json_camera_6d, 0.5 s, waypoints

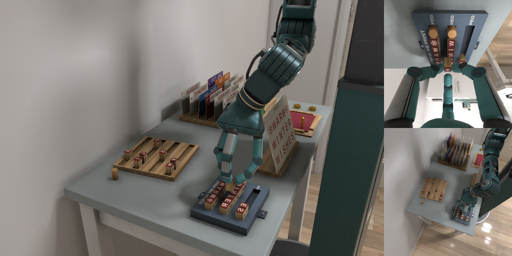R 80 100 705, -19 98 5, 55 15 -82, 16, tips 0 -17 152, 14 8 152, -13 7 151. Base. Camera 472, -1 -90 -43
{"arm": {"position": [0.080, 0.100, 0.705], "rotation": [0.812, 0.134, 0.568, 0.550, 0.148, -0.822], "gripper": 0.016, "thumb": [0.000, -0.017, 0.152], "index": [0.014, 0.008, 0.152], "middle": [-0.013, 0.007, 0.151]}, "base": [0.000, 0.000, 0.000]}

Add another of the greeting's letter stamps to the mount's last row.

{"arm": {"position": [0.111, 0.115, 0.684], "rotation": [0.820, 0.129, 0.557, 0.542, 0.136, -0.829], "gripper": 0.012, "thumb": [0.000, -0.015, 0.151], "index": [0.011, 0.007, 0.150], "middle": [-0.012, 0.007, 0.150]}, "base": [0.000, 0.000, 0.000]}
